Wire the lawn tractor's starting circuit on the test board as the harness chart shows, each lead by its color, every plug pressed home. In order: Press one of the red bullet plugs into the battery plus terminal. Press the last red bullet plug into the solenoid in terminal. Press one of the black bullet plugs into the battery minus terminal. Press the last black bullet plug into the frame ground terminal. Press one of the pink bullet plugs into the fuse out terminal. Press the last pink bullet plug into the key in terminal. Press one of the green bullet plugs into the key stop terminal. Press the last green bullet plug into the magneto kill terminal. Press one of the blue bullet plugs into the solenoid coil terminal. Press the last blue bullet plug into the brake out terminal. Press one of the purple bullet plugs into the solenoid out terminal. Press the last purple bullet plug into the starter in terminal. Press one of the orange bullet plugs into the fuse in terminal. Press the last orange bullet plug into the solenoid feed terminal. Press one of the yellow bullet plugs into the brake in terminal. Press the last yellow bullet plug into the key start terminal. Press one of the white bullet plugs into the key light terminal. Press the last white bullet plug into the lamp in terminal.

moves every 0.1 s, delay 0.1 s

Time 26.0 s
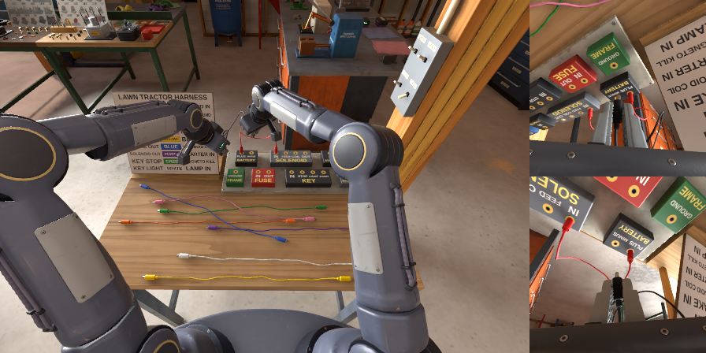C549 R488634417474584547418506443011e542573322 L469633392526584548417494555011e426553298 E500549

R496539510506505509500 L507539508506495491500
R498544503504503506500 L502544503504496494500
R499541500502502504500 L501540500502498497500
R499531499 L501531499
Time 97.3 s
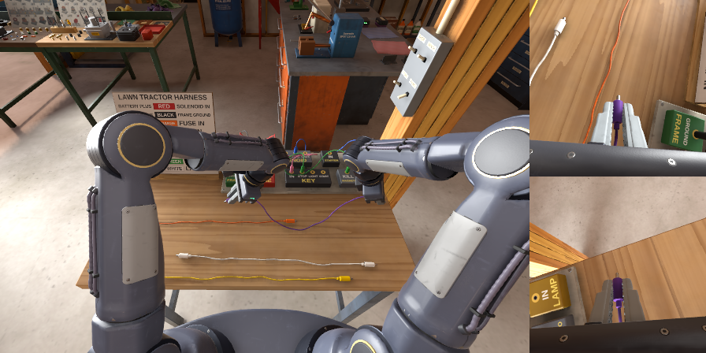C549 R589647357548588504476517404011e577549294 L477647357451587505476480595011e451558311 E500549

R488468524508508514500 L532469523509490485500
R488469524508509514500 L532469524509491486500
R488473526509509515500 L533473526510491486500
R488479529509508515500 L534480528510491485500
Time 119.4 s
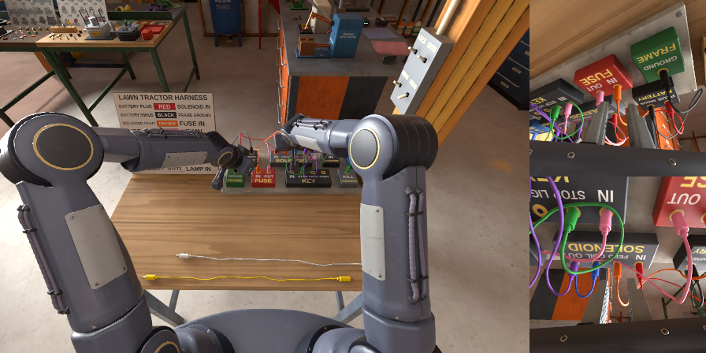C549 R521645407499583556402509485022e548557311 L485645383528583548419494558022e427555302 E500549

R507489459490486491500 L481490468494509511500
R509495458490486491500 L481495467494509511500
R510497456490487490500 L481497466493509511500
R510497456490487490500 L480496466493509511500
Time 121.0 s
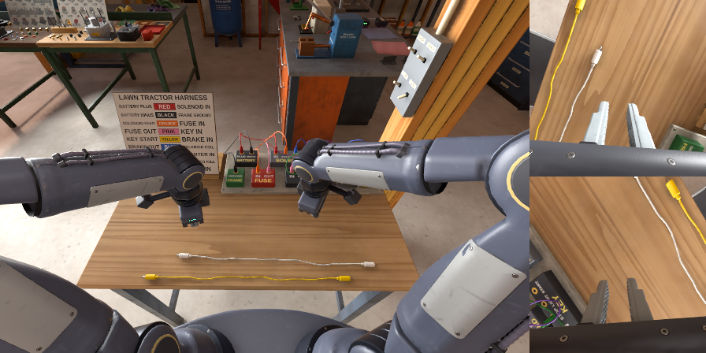C549 R538643335524597511459520411022e567540281 L449643328482598509472486595022e419542271 E500549

R512516461490487491500 L474516470494509511500
R512516462490486491500 L473517470494509511500
R513516461491486491500 L473517470494509511500
R512516462491487491500 L474515471494508511500
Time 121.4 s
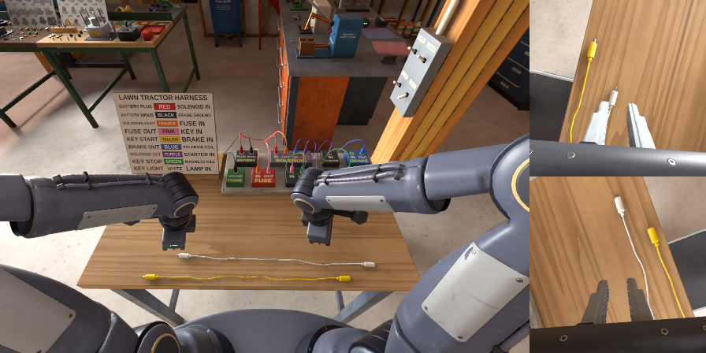C549 R544650318535593504480512403022e566540281 L437651315467594503487492599022e419542270 E500549

R511515463491488491500 L475514472494508510500
R511513467492489492500 L478513475495508509500
R509509475494491494500 L483510481496506507500
R506506484496494496500 L490506487497504505500
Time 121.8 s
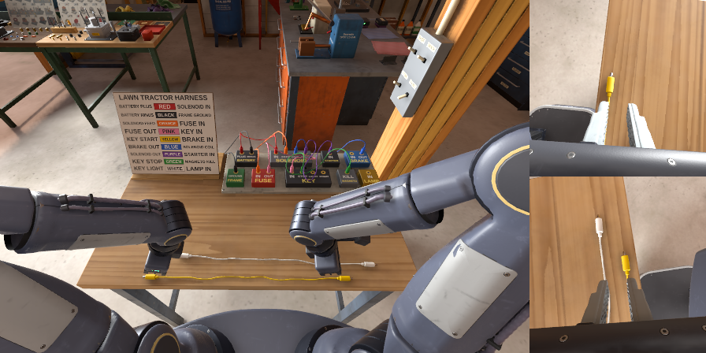C549 R549656305546589501498502400022e562540284 L428656305455589501499499600022e419542272 E500549

R502503492 L495503494e496503505
L499500498
R500500499
hold
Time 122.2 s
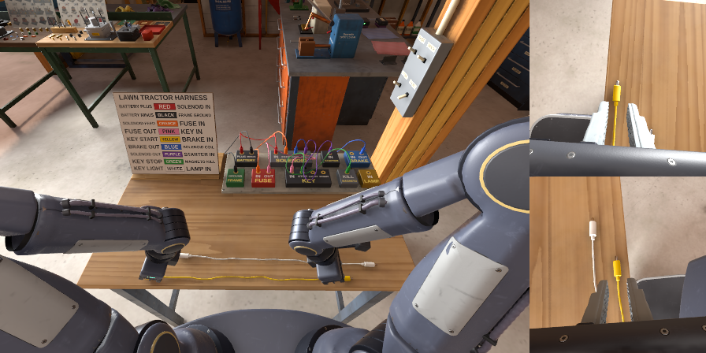C549 R549657303547588500500500400022e561541285 L426657303453588500501500600022e418543273 E500549

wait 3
R501500499
hold
hold
L500500499500500501500
R503504499500500497500 L497504498500500504500
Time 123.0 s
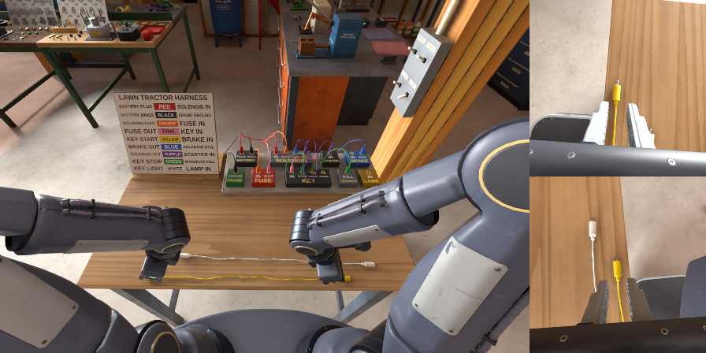C549 R549657303547588500500500400022e561541285 L426657304453588500501500600022e418543273 E500549

R507509499500500493500 L494509498500500507500
R510514500500500489500 L491514499500499511500
R513517500500499486500 L488518499501499514500
R514519500500499485500 L487519499501500515500
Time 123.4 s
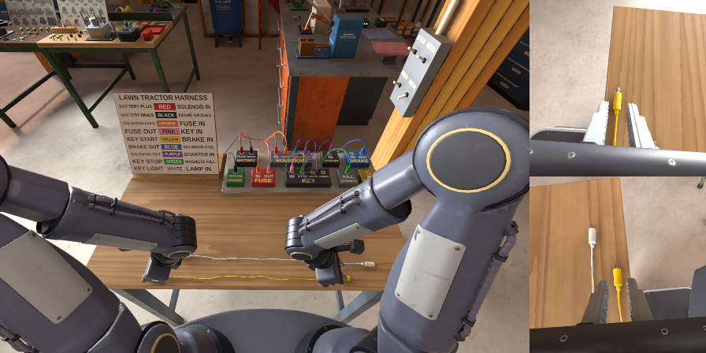C549 R554663303560580500500500400022e551546296 L422663303440580500500500600022e419550290 E500549

R513519499500500485500 L489519499500500515500
R510518499500500487500 L493518499500500513500
R505516499500500491500 L496515499501500510500
R502512499500500494500 L499512498501500507500
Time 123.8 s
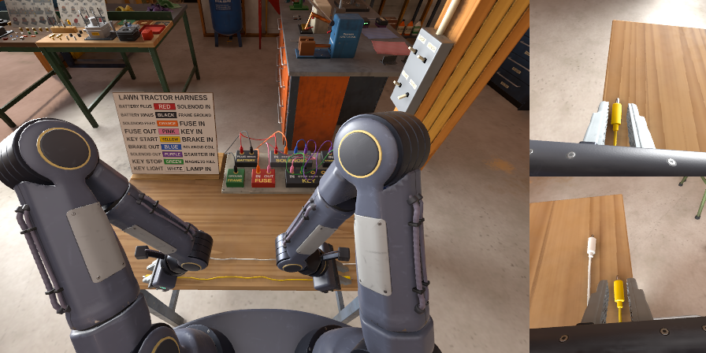C549 R558671303574567500500500400022e535557308 L419671303426567500500500600022e425563310 E500549

R501508499500499496500 L500509499500500504500
R500504499
hold
hold
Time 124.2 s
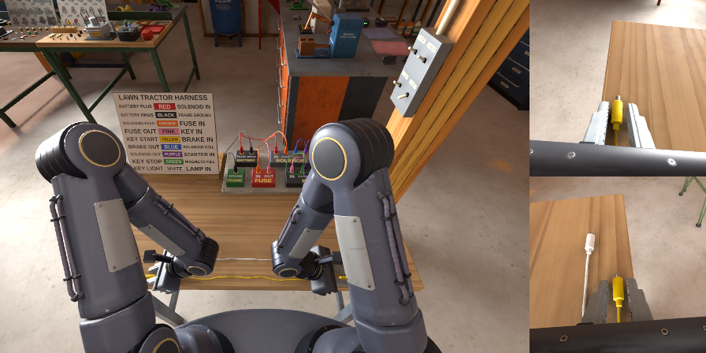C549 R558674303577564501501500400022e531560310 L418674303423564500499500600022e428567315 E500549

hold
R501500499500500500478 L501500499500500500478
hold
hold
hold
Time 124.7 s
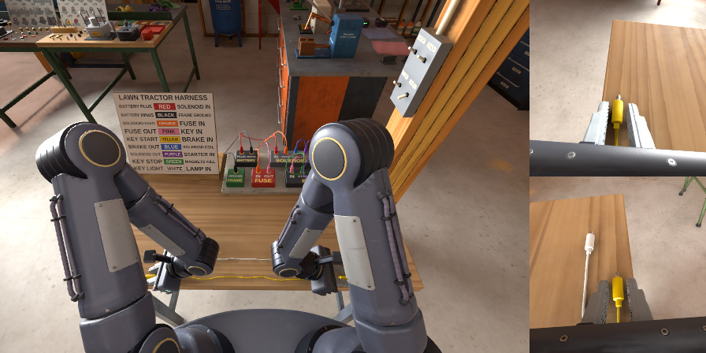C549 R558674303577564501501500400018e531560310 L419674303423564500500500600020e428568315 E500549

hold
hold
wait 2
R500493500501501501500 L501493499501499499500
R501486501502503503500 L503485500502498497500
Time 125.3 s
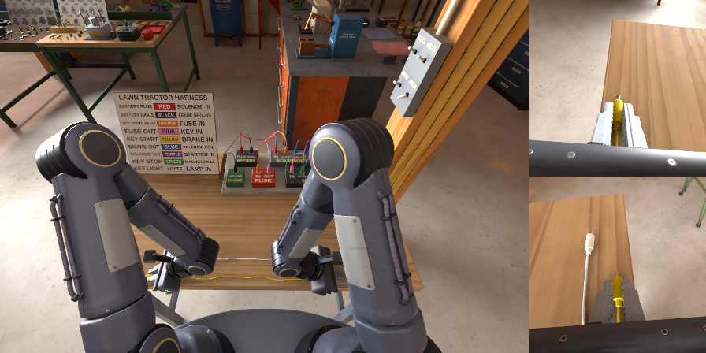C549 R558673303577564501501500400011e532559310 L419674303424564500499500600011e427566314 E500549

R503477504504505506500 L510477503504497495500
R505472509506506507500 L518472507505495493500
R508471516507507508500 L529470512506493491500
R510471522508507510500 L539470517507493489500
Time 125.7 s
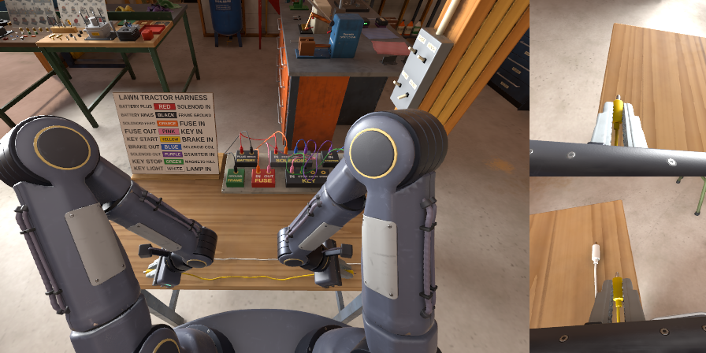C549 R559663307570571500493506400011e548547298 L424663305430571499493494600011e425553299 E500549

R511472524509508510500 L543472518507493489500e500484477
R510472525509508510500 L543473519507493489500
R511472526508508510500 L544472520507492489500
R511473525508508510500 L543472519507493489500
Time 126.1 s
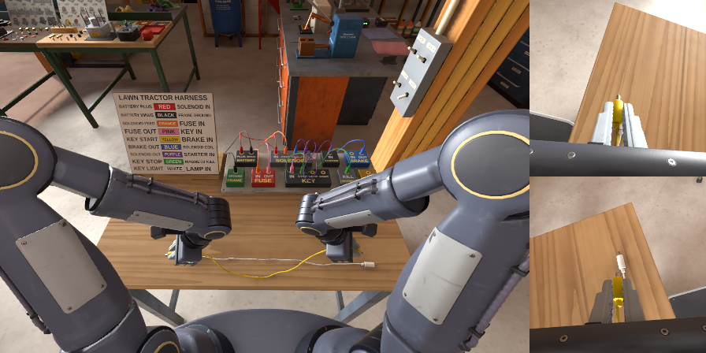C549 R563651318558581501479516403011e564540283 L443651314442582501481485597011e426547291 E500549

R511471526509508510500 L544472520508493489500
R510472525509508510500 L543473519507493489500
R510472526508508510500 L544472520507492489500
R510472526508508510500 L543472520508493489500
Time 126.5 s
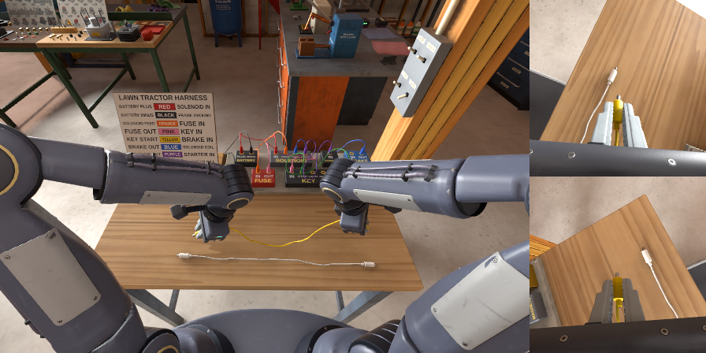C549 R568639330545589505464523410011e573538272 L462639323456590505467479592011e429545289 E500549

R510471526509508510500 L543472520508493489500
R510473526509508510500 L543473520507493489500
R510476531509508510500 L544476523507493489500
R509482535508508510500 L543482527508493489500e514507516
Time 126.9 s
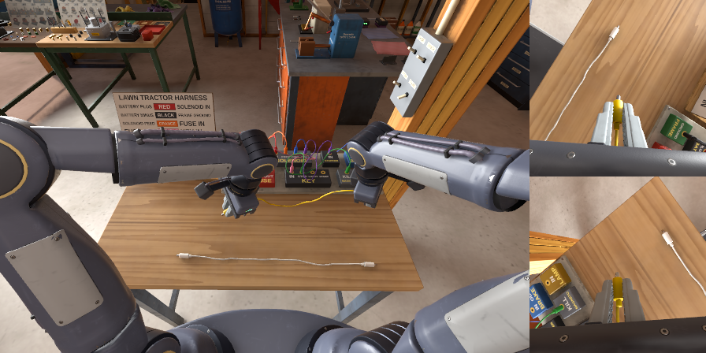C549 R572627342532594512450527418011e576538268 L481627333471595511453476585011e434545291 E500549

R509490540508508510500 L543490531508492488500
R510495544509508511500 L543496535508492488500
R510498547509508511500 L544498537508493488500
R509499546509508510500 L542499536508493489500
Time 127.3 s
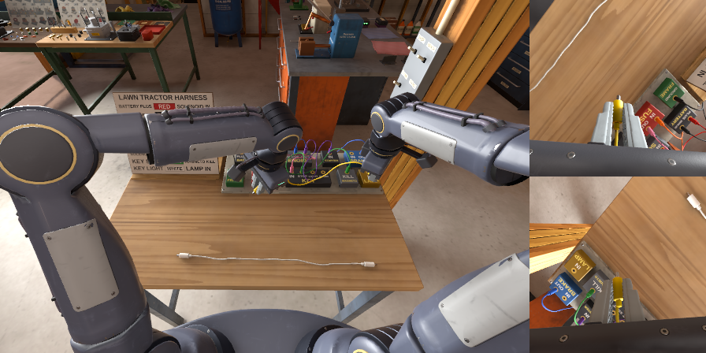C549 R576623360518596520436527428011e575541276 L500623347485597519440476576011e443550300 E500549

R509499547509508510500 L542499536508493489500
R509499548509508511500 L543499536508493488500
R509499548510508511500 L543499537509493488500
R509499548510509510500 L543499538509493488500
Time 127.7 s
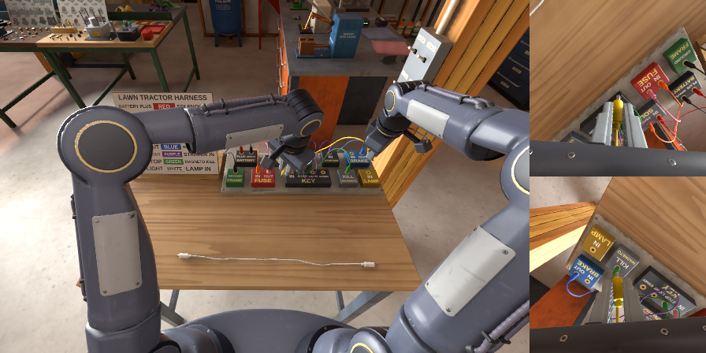C549 R580623381505595531423524440011e576546289 L518623364498596529428479566011e454556308 E500549

R509498547509509510500 L542499537508493488500e528520517
R508498547509508511500 L542499537508493489500e530523516
R508498548509508511500 L542498538509493488500
R509499546509508510500 L541499536509493488500
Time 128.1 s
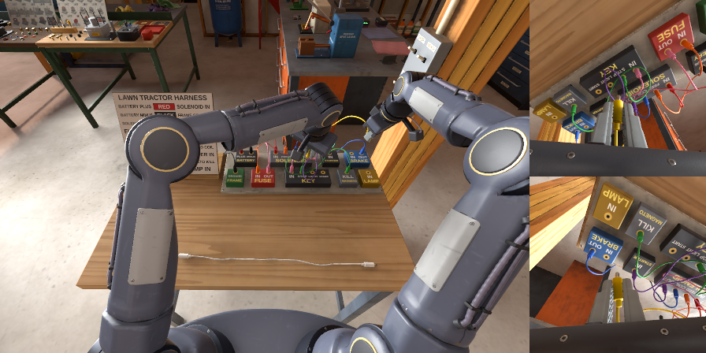C549 R585623402495590542413517453011e579556302 L537622380510591540418485556011e467565314 E500549

R507504542509508510500 L536504532508493489500
R505512534509508510500 L530512527508493490500
R503526523508507509500 L519526519508493490500
R500538512507506508500 L510538509507494490500
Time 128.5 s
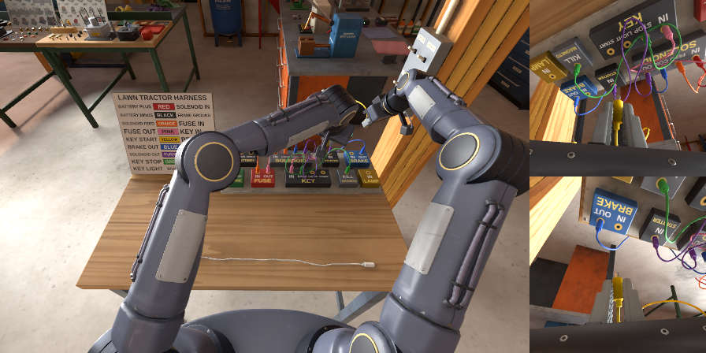C549 R588627419488583554406508466011e582567311 L552626394519584552411493545011e478574317 E500549

R498545503506505507500 L502545503505496492500
R498548500505505506500 L500548501504497494500e500512507
R498546499 L499546500503498496500e503515508
R497540499501501501500 L498542499
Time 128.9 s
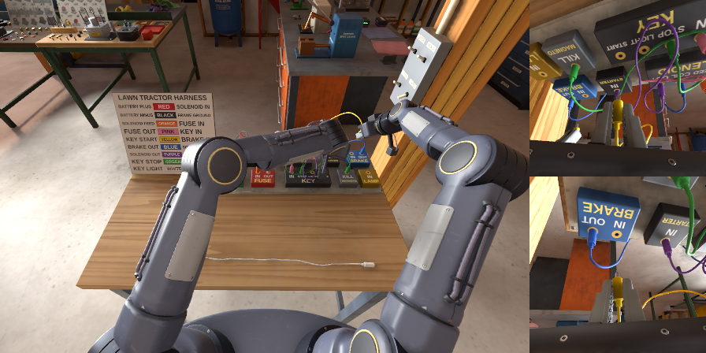C549 R588647422484577561404501474011e588574313 L554646396524577559408499539011e478578319 E500549

R498528499 L498529499
R499519499 L499519499
R499508499 L499508499
hold
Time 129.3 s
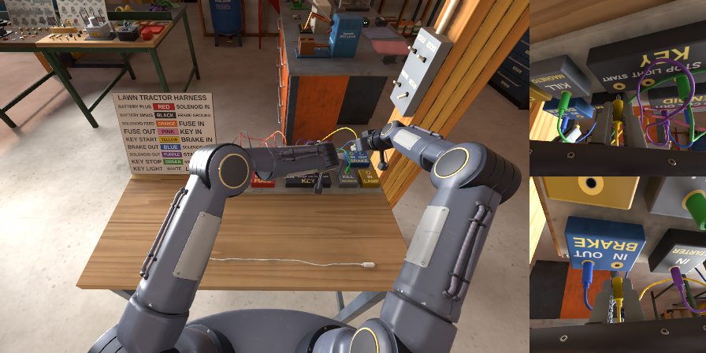C549 R588658422484577562403501474011e589578315 L554658396524577559408500538011e480581320 E500549

hold
hold
hold
hold
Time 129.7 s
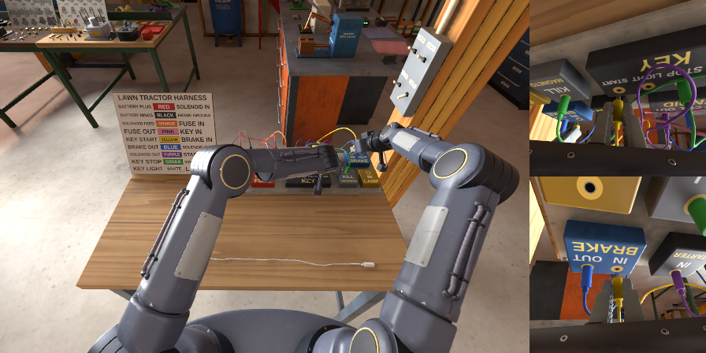C549 R588659422484577562403501474011e589578315 L554658396524577559408500538011e480581320 E500549

R498498498
L498498499
R498498499
hold
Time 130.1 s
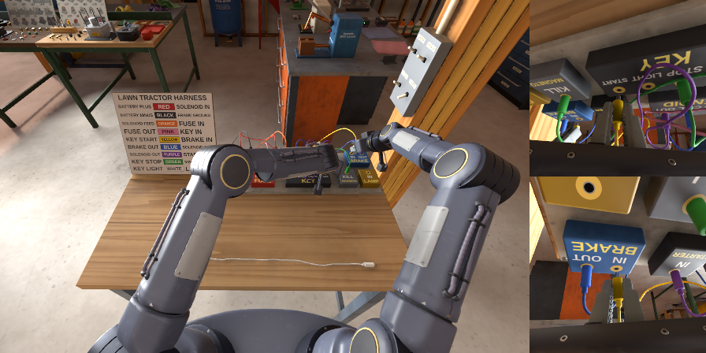C549 R588658422484577562403501474011e589578315 L554658396524577559408500538011e480581320 E500549

hold
hold
R500500500501500501500 L500502500
R500502501 L500505501500500499500
R500505500 L500507500
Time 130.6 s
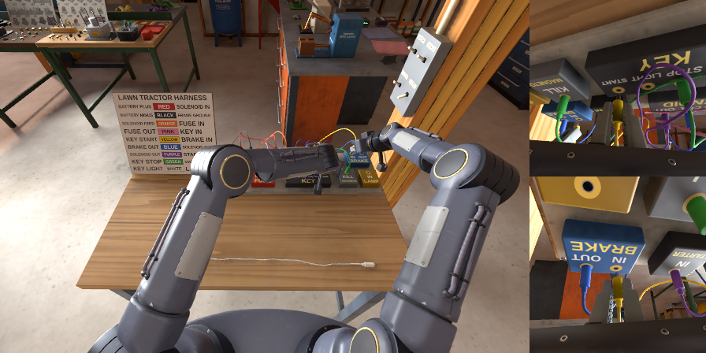C549 R588659422483577562403500474011e589579316 L554659397525577559408500538011e480582321 E500549

R499506499 L499507499
R499508499 L499508498
R499510498 L499511499
R499513498499500501500 L499514499
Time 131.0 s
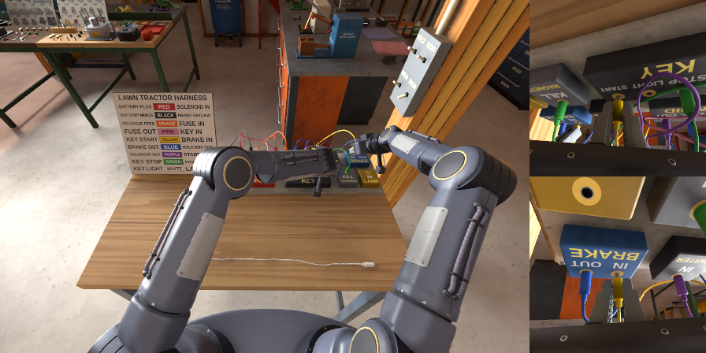C549 R588661423484576563403501474011e590581317 L554662397525576560408501538011e481583322 E500549

R499516498 L499517499
R499516498 L499516499
R499510498 L499511499
R499504498 L499505499
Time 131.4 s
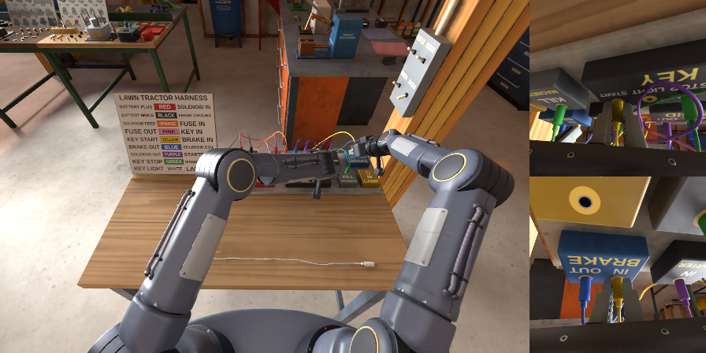C549 R588663424483575564403500474011e592583318 L554663398526575561408501538011e482584322 E500549

R499498498 L499499499
R499497498 L499498499
hold
hold
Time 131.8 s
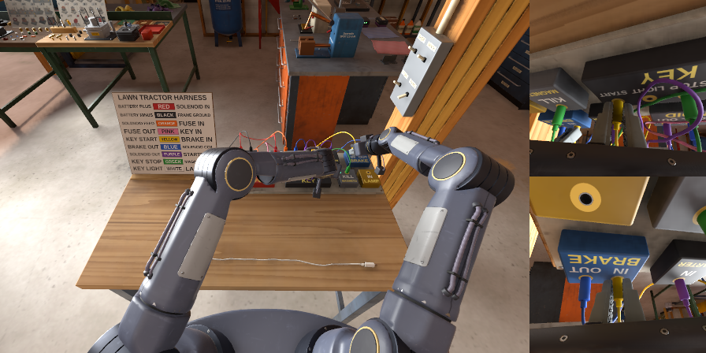C549 R588663423483576562403499474011e590581316 L554663396525577559408500538011e481584321 E500549

R499497498500500499511 L499498499500500500511
hold
hold
hold
hold
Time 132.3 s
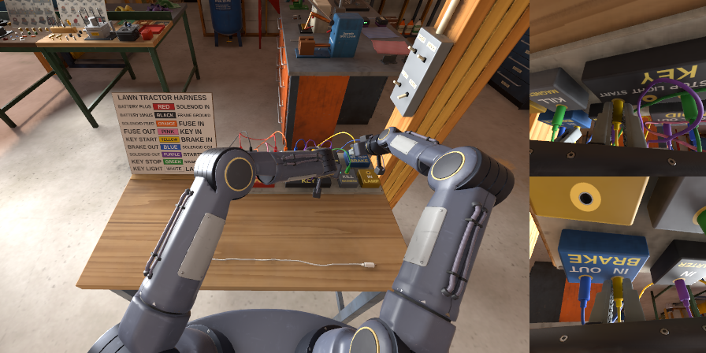C549 R588662422483576562403500474022e590581316 L554663397525577559408500538022e481584321 E500549

hold
R500497498 L498498497
R500494495 L497495494
R502487489500499500500 L495487490
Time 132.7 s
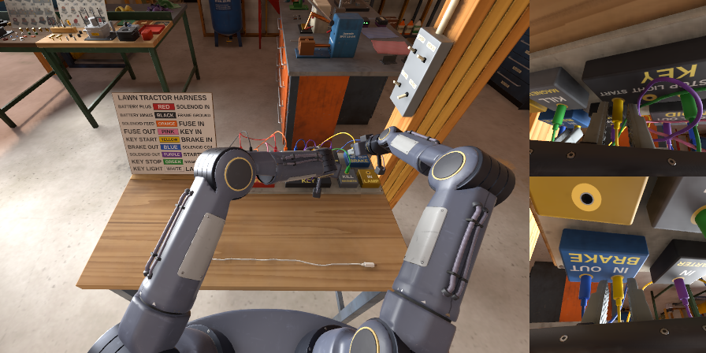C549 R588662422483577562403500474022e590580315 L554662396525577559408500538022e480582320 E500549

R503479483499498499500 L493479484500501501500
R504470477498496497500 L490471479498504504500
R504466473496494494500 L487467475496506506500
R502468469494492492500 L480468473495508508500
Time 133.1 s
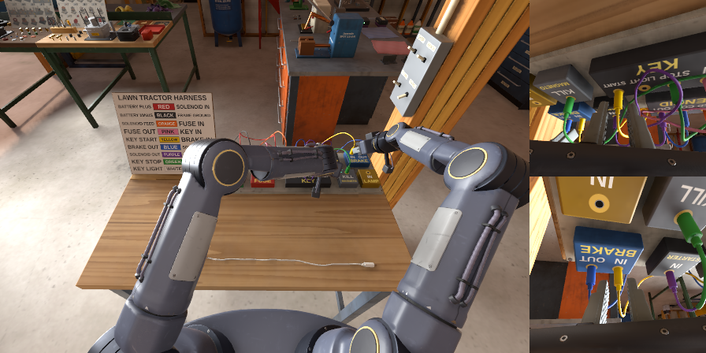C549 R590652414483578560405503470022e591569308 L551652389524579557409498542022e474572317 E500549

R498475464492490491500 L474475471494509510500e470481496
R495484459491489491500 L467484470493510511500
R491491455491489490500 L461491469492512511500
R490495453491488489500 L458495468492512512500
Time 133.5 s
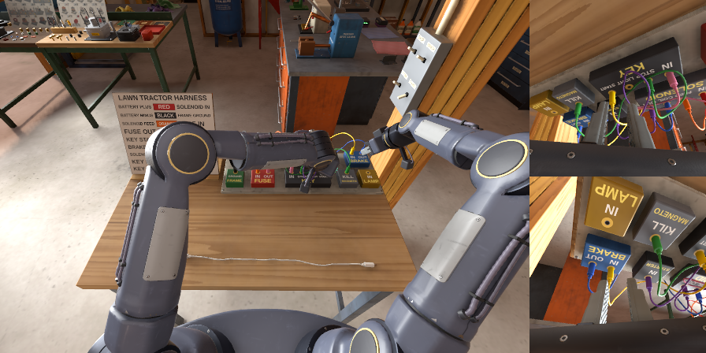C549 R589643398486586548411511456022e588558298 L539643377520586546417490555022e461563314 E500549

R489495452491487489500 L456496467492512513500
R490496452491488489500 L456496467492512512500
R489495452491488489500 L456496467492512512500
R489495451490488489500 L455496467492512513500
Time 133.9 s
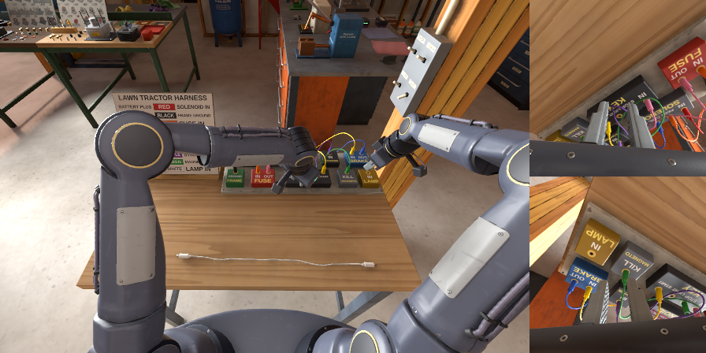C549 R585641378494593535423518439022e584548287 L521641363511594533431483570022e448557309 E500549

R490495452490488489500 L456495467492512513500
R490496453490487489500 L456496468492512512500e475492487
R489498455491487489500 L456498469492512512500e476494487
R489503457491488489500 L454503471492512513500e479494488
